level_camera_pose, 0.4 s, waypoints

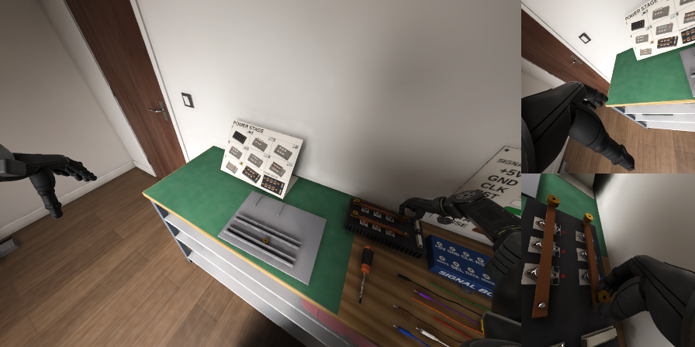R 579 581 415, -1 100 0, -39 -1 92, 15, tips 12 23 105, 20 51 106, 5 50 106, -8 34 55, -18 33 50. L -377 260 241, 0 100 0, 13 0 -99, 81, tips 13 10 103, 18 -89 104, 3 -90 105, -11 -90 102, -24 -88 86. Base. Camera 664, 0 65 76, 100 0 0
R645645354499600500461499592015t500500500i500500500m500500500r500500500l500500500 L406565310500600500513500401081t500500500i500500500m500500500r500500500l500500500 B500500500

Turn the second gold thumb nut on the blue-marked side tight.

R645645354499600499477500597001t502517495i499495497m500495497r500500497l501501498
